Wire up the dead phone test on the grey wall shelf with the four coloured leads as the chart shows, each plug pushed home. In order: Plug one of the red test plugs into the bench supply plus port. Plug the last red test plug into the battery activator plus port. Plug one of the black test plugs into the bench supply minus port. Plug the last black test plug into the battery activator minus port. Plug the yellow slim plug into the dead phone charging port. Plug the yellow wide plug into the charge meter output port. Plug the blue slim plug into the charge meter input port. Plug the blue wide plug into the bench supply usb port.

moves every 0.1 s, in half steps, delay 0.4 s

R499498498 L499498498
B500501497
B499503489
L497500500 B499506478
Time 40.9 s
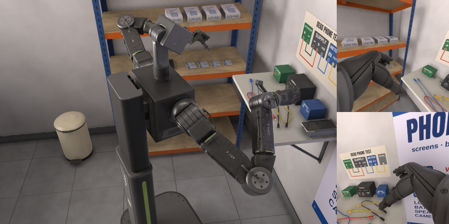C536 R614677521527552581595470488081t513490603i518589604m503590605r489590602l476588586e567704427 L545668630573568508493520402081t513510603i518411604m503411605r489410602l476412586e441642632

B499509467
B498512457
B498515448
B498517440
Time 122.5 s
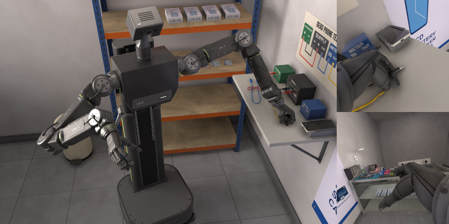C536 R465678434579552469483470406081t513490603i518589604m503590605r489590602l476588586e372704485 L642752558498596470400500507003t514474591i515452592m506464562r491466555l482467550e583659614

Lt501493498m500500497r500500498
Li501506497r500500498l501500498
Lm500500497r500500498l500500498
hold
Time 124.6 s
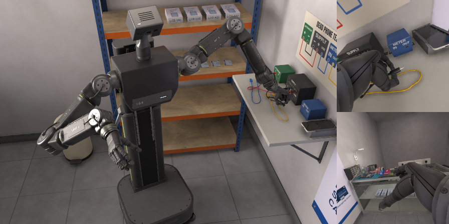C536 R465678434579552469483470406081t513490603i518589604m503590605r489590602l476588586e372704485 L641737583511595471406501466001t514471590i517454591m506463553r492465547l482465543e572644623

L492492596500454500500
L491498594500454500500
L492502596502454499500
L492506593502454499500
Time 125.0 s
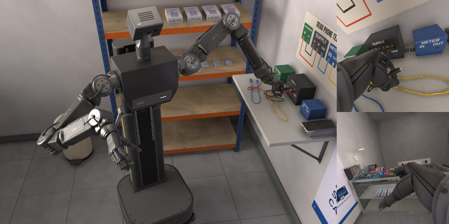C536 R465678434579552469483470406081t513490603i518589604m503590605r489590602l476588586e373704485 L641734600519595475419500441001t514471590i517454591m506463553r492465547l482465543e568640626

L494508595502452499500
L492508593499452498500
L492508593499452498500
L492508596500454500500
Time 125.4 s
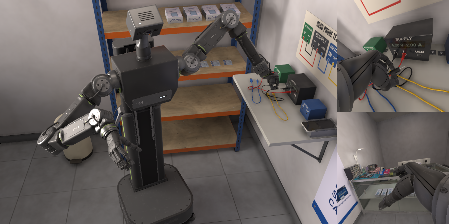C536 R465678434579552469484470406081t513490603i518589604m503590605r489590602l476588586e373704485 L640733617525595481438500421001t514471590i517454591m506463553r492465547l482465543e566638627

L494508595500454500500
L492508593500454500500
L493508590502454499500
L493506585502458499500
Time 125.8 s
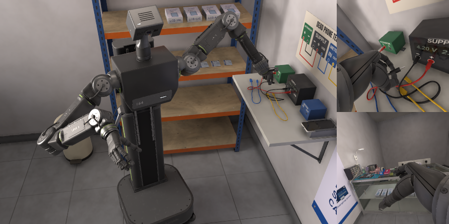C536 R465678434579552469484470406081t513490603i518589604m503590605r489590602l476588586e373704485 L639735633530594488463500407001t514471590i517454591m506463553r492465547l482465543e566640627

L495504573502464499500
L495502555500472500500
L496502537500482500500
L496500521500490500500
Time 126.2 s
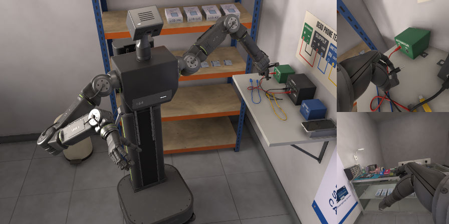C536 R465677434579552469484470406081t513490603i518589604m503590605r489590602l476588586e373704485 L638737650533594496490500400001t514472590i517454591m506463553r492465547l482465543e568643627

hold
hold
hold
hold
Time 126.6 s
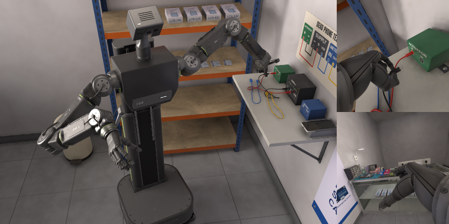C536 R465677434579552469484470406081t513490603i518589604m503590605r489590602l476588586e373704485 L638738660533594502508500400001t514472590i517454591m506463553r492465547l482465543e570646627

hold
hold
hold
hold
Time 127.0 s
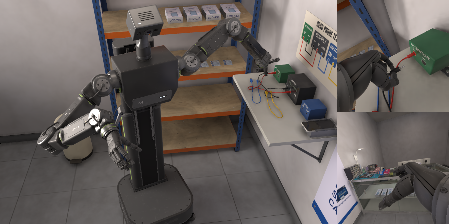C536 R465677434579552469483470406081t513490603i518589604m503590605r489590602l476588586e373704485 L638738662533594503510500401001t514472590i517454591m506463553r492465547l482465543e570647627

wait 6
L510512503501496504500
L521526504499494508500
L535536505497494512500
L542536505497494512500
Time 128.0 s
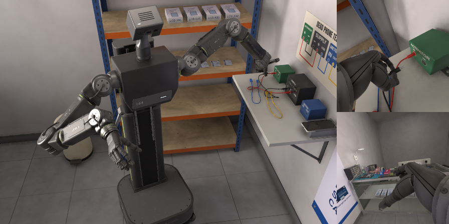C536 R465677434579552469483470406081t513490603i518589604m503590605r489590602l476588586e373704485 L638738662533594503510500401001t514472590i517454591m506463553r492465547l482465543e570647627

L541524503499496508500
L532510502t503490496i501511493r500499499
L518502501
hold
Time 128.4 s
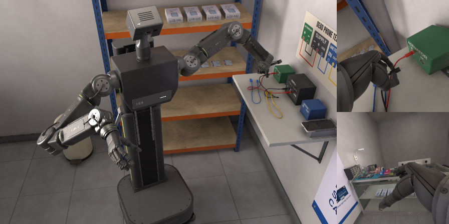C536 R465677434579552469484470406081t513490603i518589604m503590605r489590602l476588586e372704485 L641741662529596503513500401001t514472590i517454591m506463553r492465547l482465543e574652626

hold
L498498501
hold
hold
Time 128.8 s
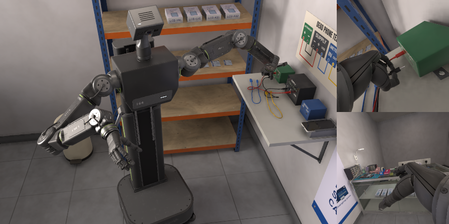C536 R465677434579552469484470406081t513490603i518589604m503590605r489590602l476588586e372704485 L647745662525597503515500401001t515472590i517454591m506463553r492464547l482465543e578661622

hold
hold
hold
hold
hold
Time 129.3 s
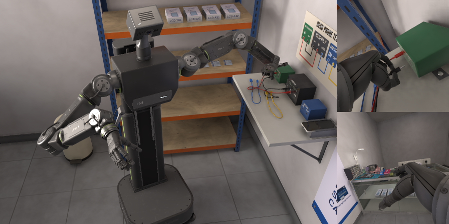C536 R465677434579552469483470406081t513490603i518589604m503590605r489590602l476588586e373704485 L647745662525597503515500401001t516472590i517454591m506463553r492464547l482465543e579661622

hold
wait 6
L501498502502502499500
L504498502500506497500
L507498502500510497500
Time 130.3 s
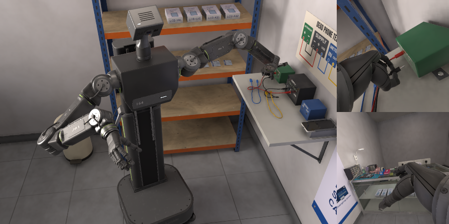C536 R465677434579552469483470406081t513490603i518589604m503590605r489590602l476588586e373704485 L647745662525597503515500401001t516472590i517454591m506463553r492464547l482465543e579661622

L507498502502510496500
L507498502502508496500
L510498503500506497500
L511498501
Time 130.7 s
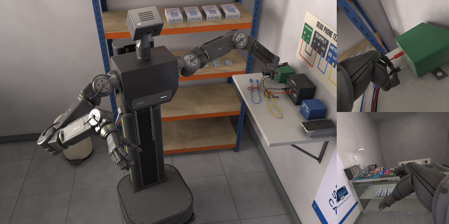C536 R465677434579552469483470406081t513490603i518589604m503590605r489590602l476588586e373704485 L648745663526597503513500401001t516472590i517454591m506463553r492464547l482465543e579661622

L512498503
L510498503
L510498503502500499500
hold
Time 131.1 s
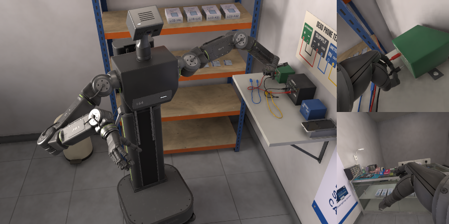C536 R465677434579552469483470406081t513490603i518589604m503590605r489590602l476588586e373704485 L650745663527596502508500400001t516472590i517454591m506463553r492464547l482465543e579661622

hold
hold
hold
hold
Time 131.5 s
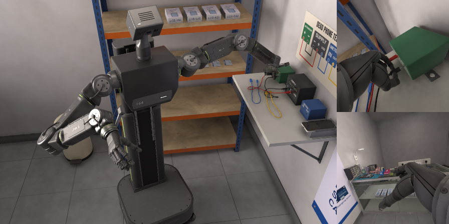C536 R465677434579552469483470406081t513490603i518589604m503590605r489590602l476588586e373704485 L652745663528596503508501400001t516472590i517454591m506463553r492464547l482465543e580663621

hold
Lt502487494i502512491
Lt503480488i504518485m500500501r500500501l500500501
L504500499500496500500t504476484i505521481
L508500501500492500500
L513500500500488500500t504477485m500500499r499500500
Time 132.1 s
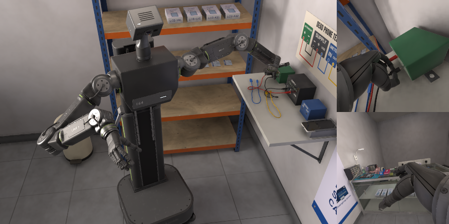C536 R465677434579552469483470406081t513490603i518589604m503590605r489590602l476588586e373704485 L652745663528596503508501400001t515472590i517454591m506463553r492464547l482465543e580663621

L516500500500486500500l500500499
L514502499500486500500
L514500499500488500500
L517502499
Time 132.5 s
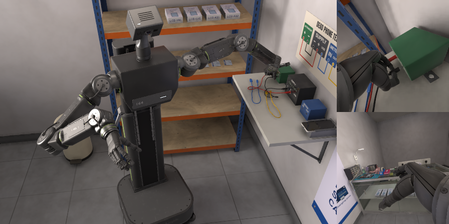C536 R465677434579552469483470406081t513490603i518589604m503590605r489590602l476588586e373704485 L653745663528596503510501400000t515471590i516454591m506463554r492464548l481465543e580665620

L518502501
L510502503500502500500
L501500502500506500500
L494500502500510500500t506477485i506522483
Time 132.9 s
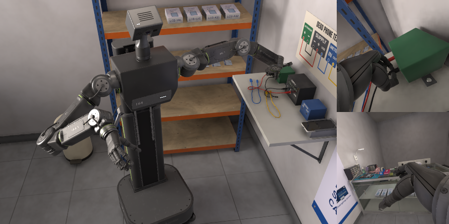C536 R464678434580552469483470406081t513490603i518589604m503590605r489590602l476588586e373704485 L654745663527596506517501402000t513471590i516454591m506463553r491464547l481465543e583669616

L493500501500510500500
L493500501
L494500499
hold
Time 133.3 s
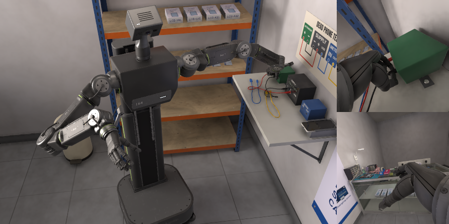C536 R464678434580552469483470406081t513490603i518589604m503590605r489590602l476588586e373704485 L656745663527596506518501402000t513470589i516454591m506463553r491464547l481465542e583671615

hold
hold
L497498500t502487493i503513492
L498498501t499500500i500501500
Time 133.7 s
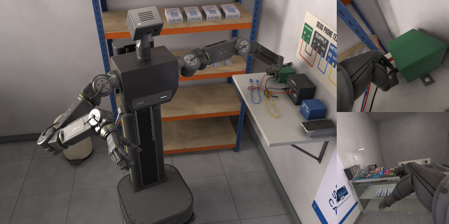C536 R465677434579552469483470406081t513490603i518589604m503590605r489590602l476588586e373704485 L655745663528596505513501401000t514470590i516454592m506463552r491464547l481465542e582668617

Lt500501500i500499500
L497496500t500501500i500499500
L490484500t500501499i500498499e495478507
L480468501t500502499i500498499
L463456499499502498500t500508500i499490499m500501504r500500501l500501503
L449452497499504496500t500507501i499491500m500501506r501503503l500501502
